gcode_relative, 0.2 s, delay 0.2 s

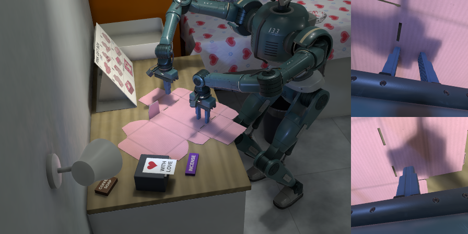R 512 -196 49, -1 3 -100, 31 -95 -3, 0. L 470 37 15, 0 -1 -100, 30 -95 1, 37. Base. Camera 1228 1227 1102, -37 -71 -60, -86 51 -7

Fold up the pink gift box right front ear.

T1 G91 G1 X-18.3 Y-20.9 Z-10.1 A-0.9 B0.1 C0.0 S0.0
T2 G91 G1 X0.0 Y0.0 Z0.0 A0.0 B0.0 C0.0 S36.4
